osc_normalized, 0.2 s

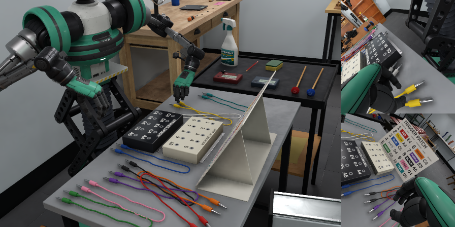R 368 -298 1043, -1 0 -100, 74 67 0, 18, tips 15 30 124, 21 63 125, 4 63 125, -12 64 122, -27 66 109. L 268 252 844, -5 -1 -100, -5 100 -1, 8, tips 15 -30 124, 15 -63 125, 6 -44 75, -10 -40 66, -21 -39 60. Base. Camera 1226 -907 1550, -59 67 -46, 77 63 -7

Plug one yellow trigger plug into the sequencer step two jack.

[0.000, 0.000, 0.000, 0.000, 0.000, 0.000, 0.62, 0.000, 0.000, 0.000, 0.000, 0.000, 0.000, 0.000, 0.000, 0.000, 0.000, 0.000, 0.000, 0.000, 0.000, 0.000, -0.061, -0.034, -0.068, 0.002, -0.013, -0.023, 0.82, 0.000, 0.000, 0.000, 0.000, 0.000, 0.000, 0.000, 0.000, 0.000, 0.000, 0.000, 0.000, 0.000, 0.000, 0.000, 0.000, 0.000, 0.000]
